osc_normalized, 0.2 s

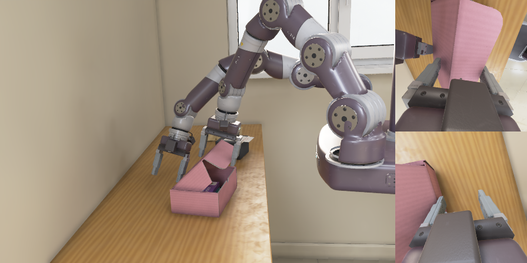R 623 17 83, 22 37 -90, 98 -7 21, 79. L 451 10 152, 24 1 -97, -97 0 -24, 94. Base. Camera 109 1171 554, 32 -91 -25, -95 -31 -6

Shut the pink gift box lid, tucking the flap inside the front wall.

[0.000, 0.000, 0.000, 0.000, 0.000, 0.000, -0.69, 0.069, 0.002, -0.060, -0.005, 0.025, 0.000, -1.00, 0.000, 0.000, 0.000]
